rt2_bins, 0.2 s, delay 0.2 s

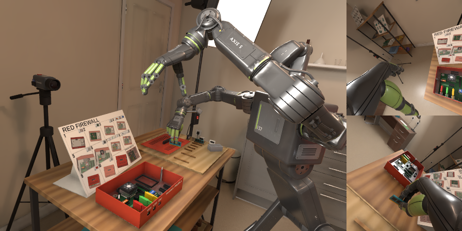R 398 -316 148, 3 4 -100, 57 82 5, 0, tips 15 41 124, 23 55 125, 6 55 125, -10 42 56, -22 42 51. L 578 120 478, 0 0 -100, -100 0 0, 96, tips 15 12 123, 21 -106 124, 4 -106 125, -13 -107 122, -28 -104 102. Base. Camera 708 723 568, -25 -93 -25, -97 23 11

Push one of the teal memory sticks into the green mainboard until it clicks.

0 156 160 128 129 128 123 255 128 128 128 128 128 128 128 128 128 128 128 128 128 128 128 128 128 128 128 128 128 0 128 128 128 128 128 128 128 128 128 128 128 128 128 128 128 128 128 128
